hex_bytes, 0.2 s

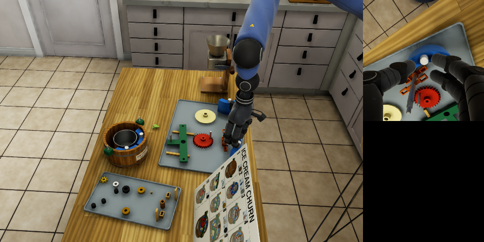R 223 846 839, 1 100 0, -63 1 -77, 24, tips 0 -24 176, 15 22 178, -15 22 178. Base. Camera 947, 1 67 74, 100 -1 0

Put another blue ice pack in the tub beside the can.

802800848800800800D74800800800800800800800800800800800800
